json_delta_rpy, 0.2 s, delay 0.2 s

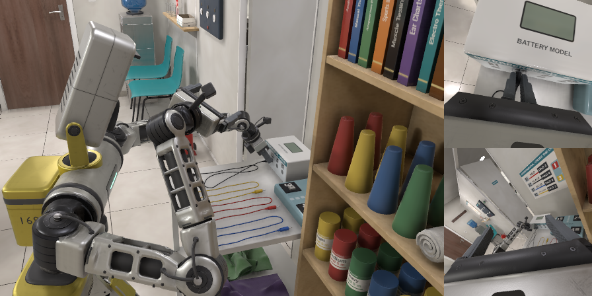R 368 41 1302, 49 87 -7, 77 -47 -42, 110. L 582 518 889, 53 15 -83, 26 -97 0, 11. Base. Camera 347 -863 1635, 3 89 -45, 100 -4 1

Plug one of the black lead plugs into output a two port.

{"left": {"position": {"x": -6.9, "y": -1.3, "z": -0.1}, "grip": 0.23}}
